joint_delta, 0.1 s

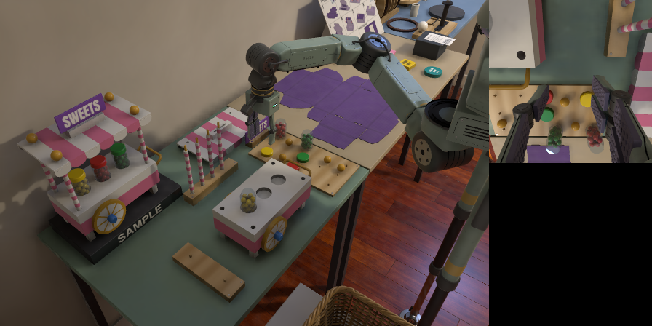R joints 45 105 -77 102 -72 99 -20, 702 69 163, 0 0 -100, 98 -17 0, 54. Torso joints 600. Base. Camera 237 963 936, 38 -65 -66, -87 -49 -3

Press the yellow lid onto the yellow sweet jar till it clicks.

R547470475496462487439500 B500500500
